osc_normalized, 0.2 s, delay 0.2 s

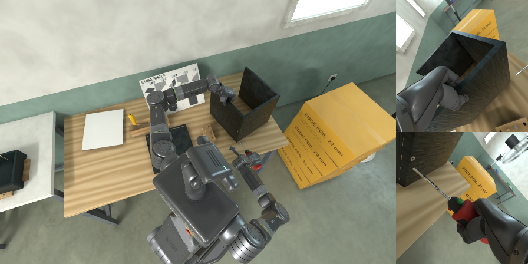R 463 6 801, 12 -6 -99, 98 -18 13, 0, tips 17 39 119, 20 52 122, 5 43 119, -11 46 119, -29 60 109. L 550 324 1025, -1 0 -100, -92 40 1, 8, tips 14 -31 124, 20 -56 126, 2 -52 124, -12 -49 121, -27 -51 108. Base. Camera -120 -148 2033, 34 38 -86, 73 -68 -2

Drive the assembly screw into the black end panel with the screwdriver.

[0.000, 0.000, 0.000, 0.000, 0.000, 0.000, 1.00, 0.000, 0.000, 0.000, 0.000, 0.000, 0.000, 0.000, 0.000, 0.000, 0.000, 0.000, 0.000, 0.000, 0.000, 0.000, -0.003, 0.012, 0.001, -0.001, 0.003, 0.015, 1.00, 0.000, 0.000, 0.000, 0.000, 0.000, 0.000, 0.000, 0.000, 0.000, 0.000, 0.000, 0.000, 0.000, 0.000, 0.000, 0.000, 0.000, 0.000]
